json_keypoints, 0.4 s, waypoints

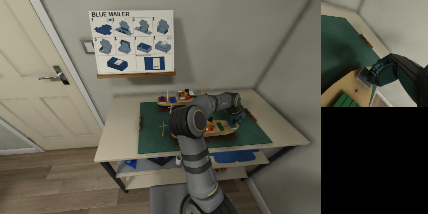R 433 -299 108, 1 -1 -100, 6 -100 1, 12, tips 13 28 104, 18 52 105, 4 52 105. Base. Head -5 44. Camera 22 152 646, 72 -6 -69, -8 -100 0
{"arm": {"points": [432.0, -298.1, 228.4, 432.3, -283.7, 108.2, 434.4, -315.2, 108.6], "thumb": [12.8, 27.6, 104.5], "index": [17.7, 51.5, 104.9], "middle": [3.7, 52.0, 104.9]}, "base": [0.0, 0.0, 0.000], "head": [-0.082, 0.760]}

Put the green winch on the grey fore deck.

{"arm": {"points": [433.1, -299.6, 216.7, 433.8, -291.0, 96.6, 435.2, -310.9, 96.8], "thumb": [13.9, 38.7, 101.3], "index": [17.0, 44.6, 103.6], "middle": [3.8, 48.1, 103.4]}, "base": [0.0, -0.1, 0.000], "head": [-0.083, 0.760]}
